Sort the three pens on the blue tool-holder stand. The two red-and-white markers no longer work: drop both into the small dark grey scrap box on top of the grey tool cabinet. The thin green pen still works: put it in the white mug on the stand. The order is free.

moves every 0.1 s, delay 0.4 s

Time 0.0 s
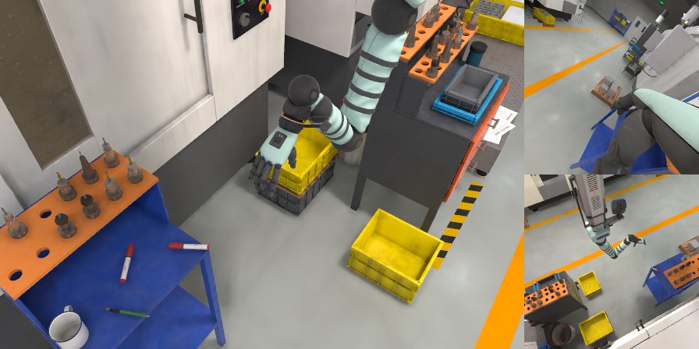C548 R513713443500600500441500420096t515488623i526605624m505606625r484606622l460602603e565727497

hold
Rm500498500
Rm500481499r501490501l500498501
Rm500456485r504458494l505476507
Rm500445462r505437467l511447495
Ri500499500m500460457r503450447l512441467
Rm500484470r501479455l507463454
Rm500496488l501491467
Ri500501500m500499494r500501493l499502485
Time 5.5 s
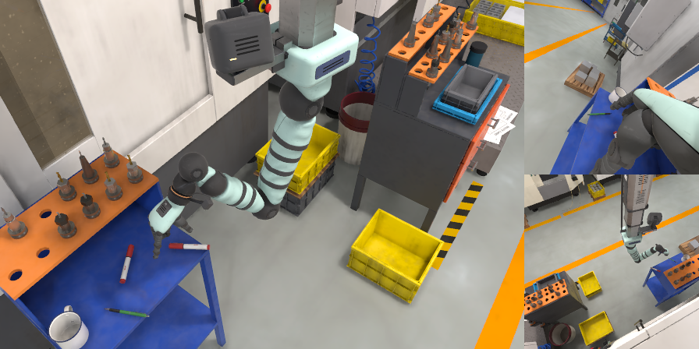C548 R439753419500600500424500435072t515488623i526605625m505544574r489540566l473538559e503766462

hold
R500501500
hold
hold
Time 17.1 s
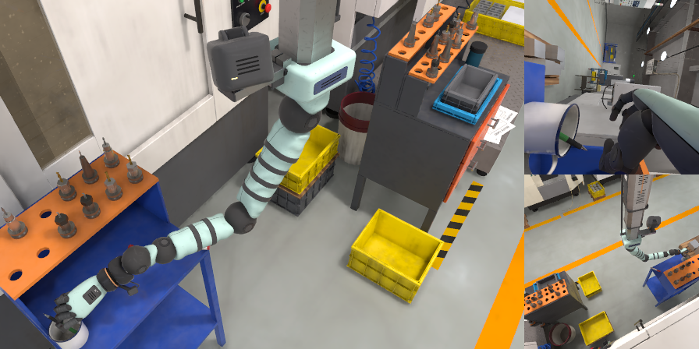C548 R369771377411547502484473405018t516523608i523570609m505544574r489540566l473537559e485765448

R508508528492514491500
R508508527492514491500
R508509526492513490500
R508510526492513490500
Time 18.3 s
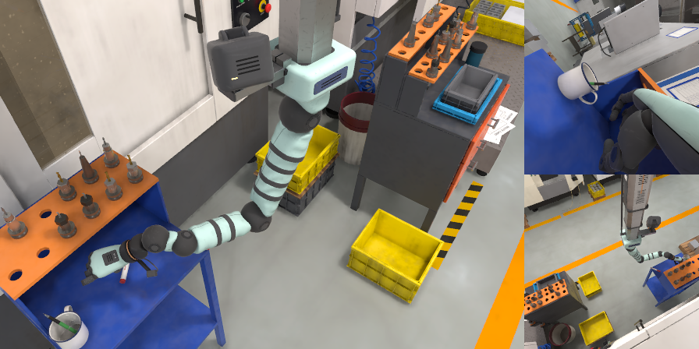C548 R381784412448583520424466445019t516523608i523570609m505544574r489540566l473537559e496772455

R507514523493513490500
R507513521493513491500
R506512519492513491500
R505512516492513490500
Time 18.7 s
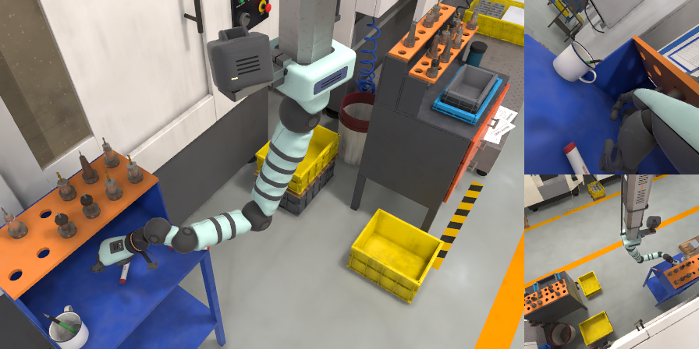C548 R386791423465592518410473466019t516523608i523570609m505544574r489540566l473537559e497772456

R503512512493513490500
R502510508493511492500
R501508505494509493500
R500508503495508494500
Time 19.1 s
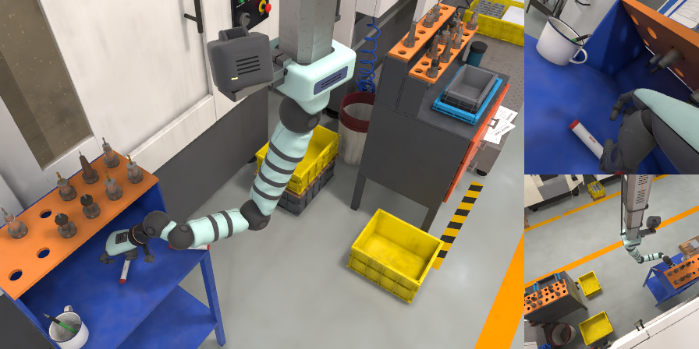C548 R390797432482598512402484488019t516523608i523570609m505544574r489540566l473537559e495772456

R498505500496506495500
R499504500498504496500
hold
R500500499500501500500
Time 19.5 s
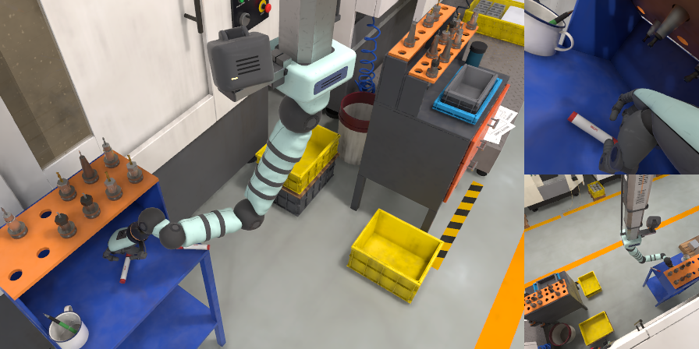C548 R391802435496600503400496505019t516523608i523570609m505544574r489540566l473537559e490769455

hold
R500500500
R500501500
R501505500
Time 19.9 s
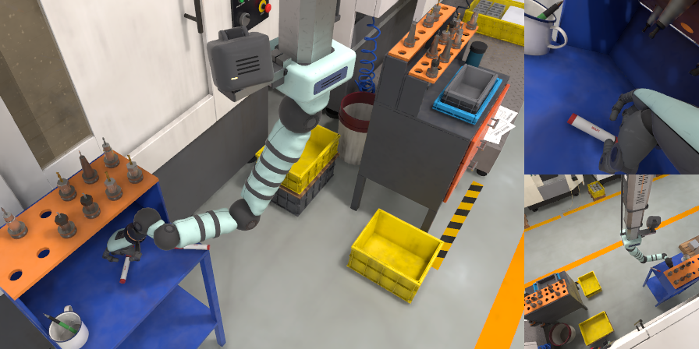C548 R391803435500600500401500511019t516523608i523570609m505544574r489540566l473537559e487768454

R501509500
R501510500
R501510500499500500500
R501509500
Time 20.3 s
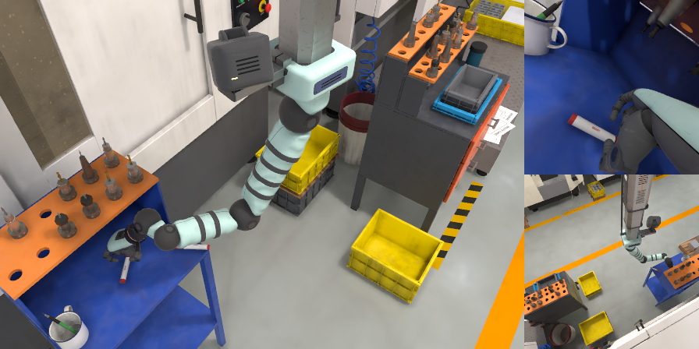C548 R391803435500600500401500511019t516523608i523570609m505544574r489540566l473537559e487768454

R501508501
hold
hold
hold
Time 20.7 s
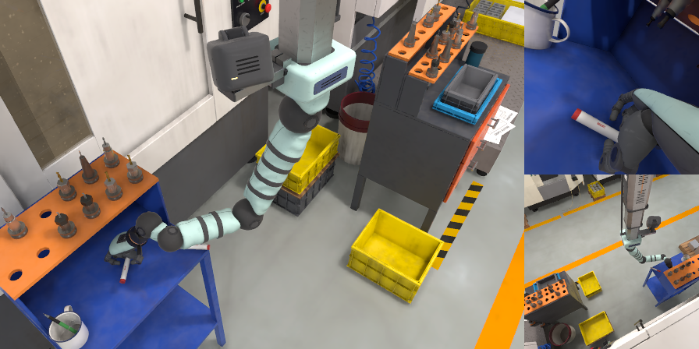C548 R391808435500600500401500511019t516523608i523570609m505544574r489540566l473537559e490769455

R500500500
Rt500502500i500498500
Rt500505500i500495500
hold
Ri500495500
Ri500495500
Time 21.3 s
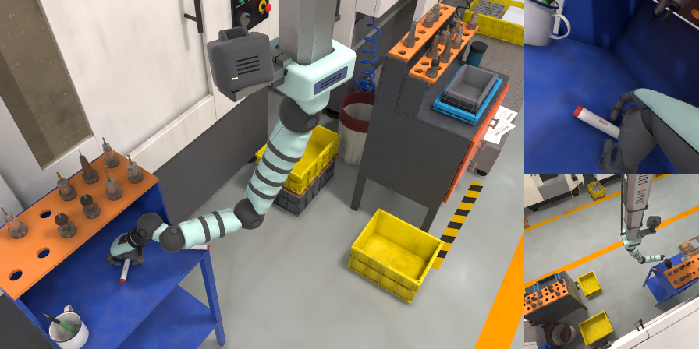C548 R391809435500600500401500511018t516523608i523570609m505544574r489540566l473537559e491770456

Rt500501500i500495500
Rt500502500i500495500
Rt500503500i500495500
Rt500504500i500495500
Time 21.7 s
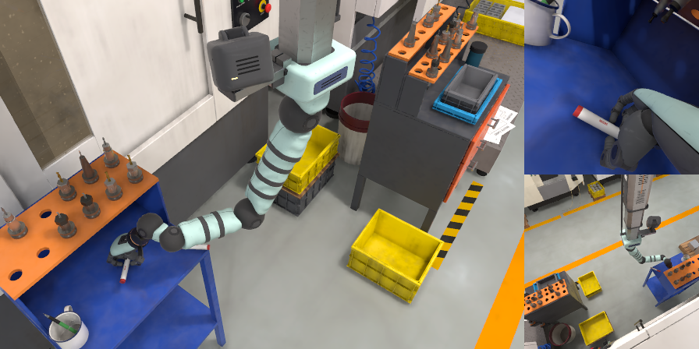C548 R391809435500600500401500511011t516528608i522564609m505544574r489540566l473537559e491770456

Rt500501499i500499499
Rt501505498i500496497m500500498r500500498l500501498
Rt501508496i499492495m500500497r500500497l500500497
R500499500t501509496i499491495m500500497r500500497
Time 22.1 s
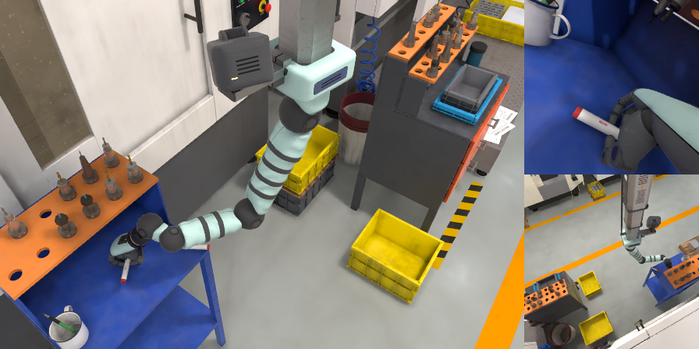C548 R391809435500600500401500511006t516530609i522558610m505544574r489540566l473537559e491770456

R500494500499498502500t501510496i499490495m500500497r500500497l500500498
R502488500498495504500m500500497r500500497l500500498
R512481502497493505500m500500497r500500497l500500498
R522473503496491507500t503510496m500500497r500501497l500500498
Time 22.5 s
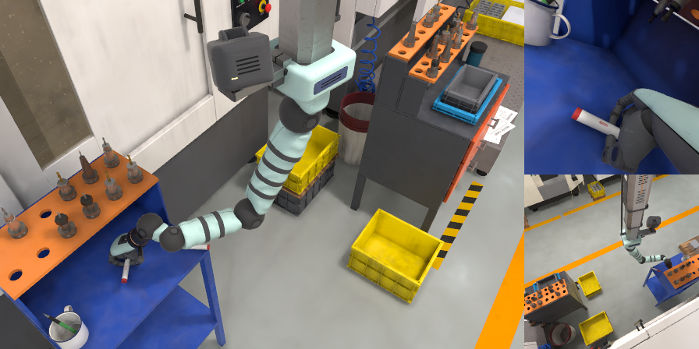C548 R391809435500600500401500511004t515531608i522557609m505544572r489540563l473538557e491770456

R533469505495490509500
R541469507496489509500m500500497r500501497l500501498
R545469507497490508500
R545468505497491507500
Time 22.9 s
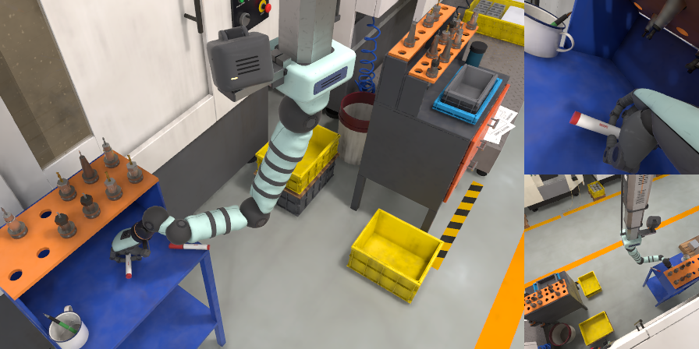C548 R394802435493600496400494503004t514532608i522557609m505544568r489540560l473538555e495772459

R543469504498492506500t503509497m500501498r500501499l500501498
R539472504499493505500
R530478501499495504500
R522484501499496503500
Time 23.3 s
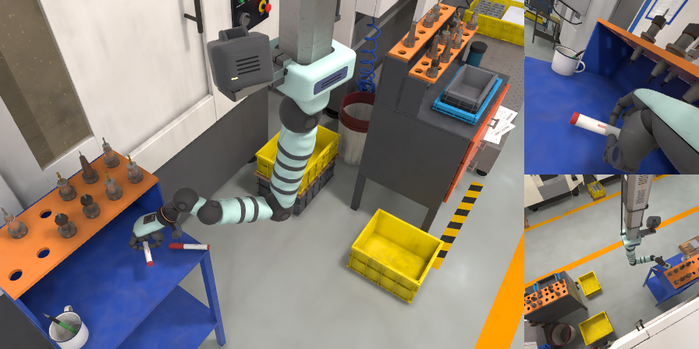C548 R412788438482598489403480488003t514532608i522557609m505544565r488541557l473538553e514778470

R512492500
R503498500
R499499499500500500500
hold
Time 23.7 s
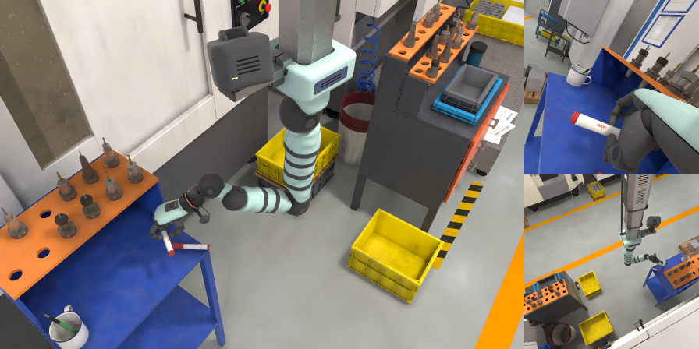C548 R427777439475596485406472480004t515532608i522557609m505545563r488542556l472539551e528779477

R500500500 B499500500
B497500498
B493500494
B488499490
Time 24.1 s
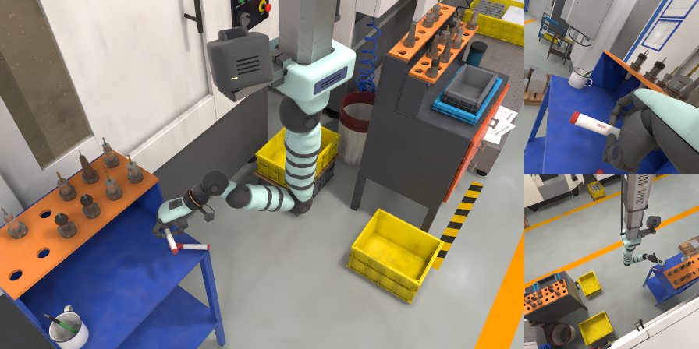C548 R429775439475595484407472478004t515532608i522557610m505545563r488542556l472539551e530779478

B483499485
B479499481
B474499477
B470498473
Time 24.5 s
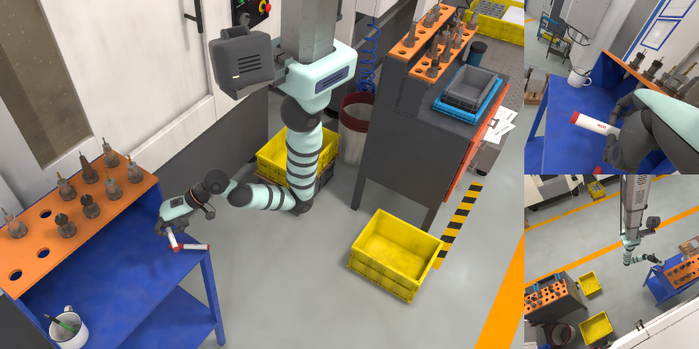C548 R430775442474595485406472480004t515532608i522557610m505545563r488542556l472539551e531779479

B465498469
B461498466
B457498463
B453498459
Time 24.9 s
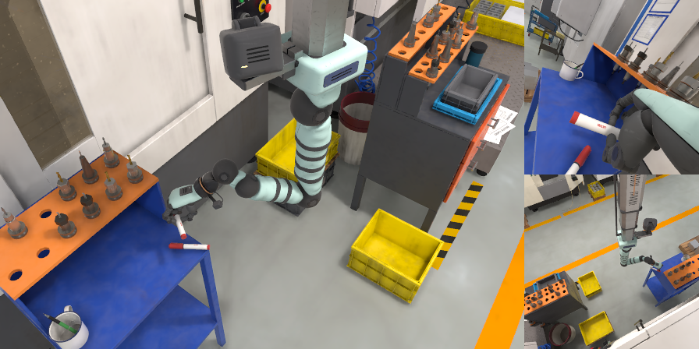C548 R435775455474595486405472486004t515532608i522557610m505545563r488542556l472539551e538779485

B450499456
B447499452
B444499449
B441498448
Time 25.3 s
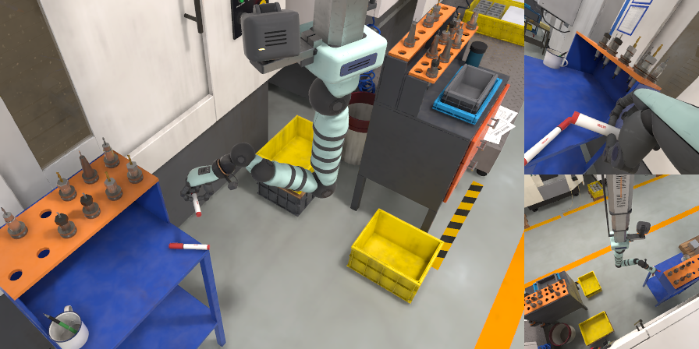C548 R447775478472595489404472496004t515532608i522557610m505545563r488542556l472539551e551779495

B437498445
B435498443
B433499441
B432499440
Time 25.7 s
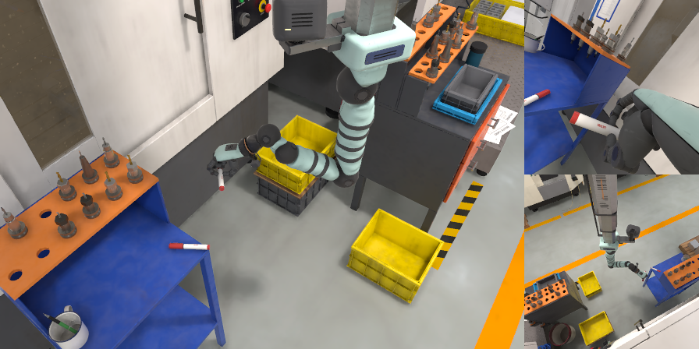C548 R467775505471595494405472511004t515532608i522557610m505545563r488542556l472539551e572779507

B430499438
B429499437
B428499436
B428499437
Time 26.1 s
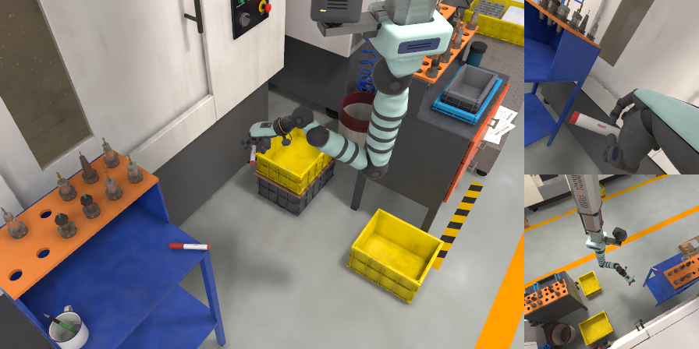C548 R496775535470595499408472528004t515532608i522557609m505545563r488542556l472539551e599779517

B427499436
B427499436
Rt503509497i499490493r500501500l500501500 B428499436
B429499437
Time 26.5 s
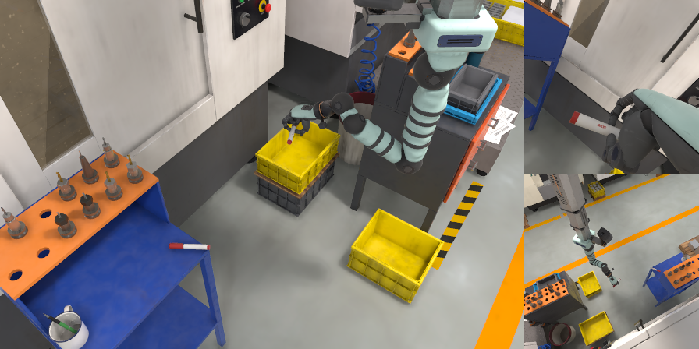C548 R533775560471596505415472545004t515532608i522557609m505545563r488542556l472539551e630779522

B430499438
B431498439
B432498440
B435499442
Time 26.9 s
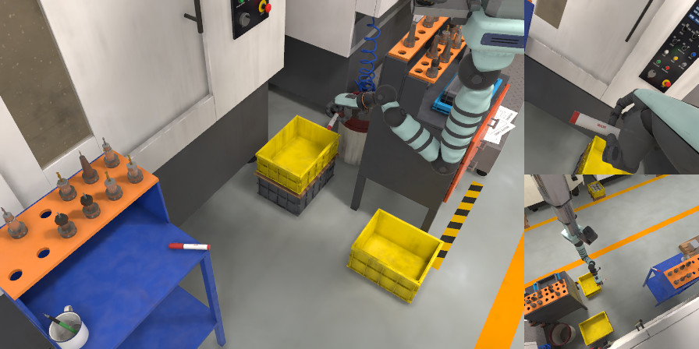C548 R574775578472595510426472561004t515532608i522557609m505545563r488543556l472540551e662779521

B438499445
B440499447
B442498449
B445498452
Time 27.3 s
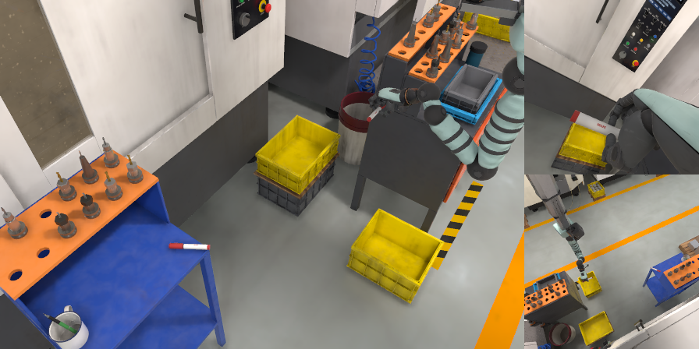C548 R617775587475596515439472574004t516532608i522557609m505545563r488543556l472540551e693779515

B449498455
B452498458
B456498461
B460499464
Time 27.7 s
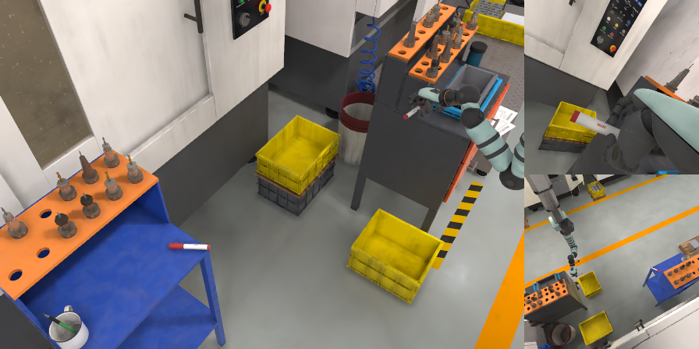C548 R654775587478596519452472583004t516532608i522557609m505545563r488543556l472540551e717779504

B464499468
B468498472
B473498476
B478499480
